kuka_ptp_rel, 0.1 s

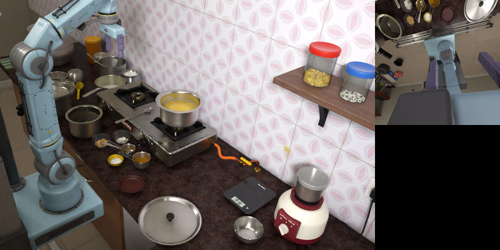R joints -8 -7 -1 72 -64 153 -58, 327 29 596, 0 0 -100, 0 -100 0, 72. Torso joints 519. Base. Camera -242 -1040 1061, 56 62 -55, 77 -64 6

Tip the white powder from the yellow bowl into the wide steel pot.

PTP_REL {A1 -0.10, A2 0.02, A3 0.18, A4 -0.01, A5 -0.04, A6 0.01, A7 0.25}
SET_base({forward 0.0, left -24.6, turn_left 0.00})
